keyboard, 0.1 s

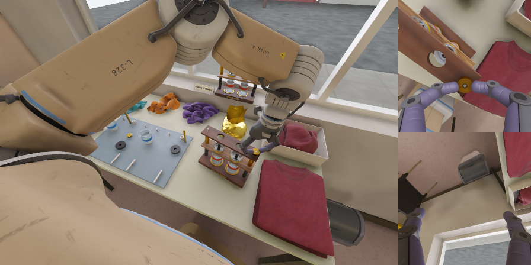R 602 256 20, 31 91 26, -63 0 77, 126, tips 0 -74 146, 0 74 147. L 190 429 293, 0 100 0, 99 0 14, 18, tips 0 18 130, 0 -17 130. Base. Head 36 48. Camera 626, 0 74 67, 100 0 0

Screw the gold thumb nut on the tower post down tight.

L> e1 x15
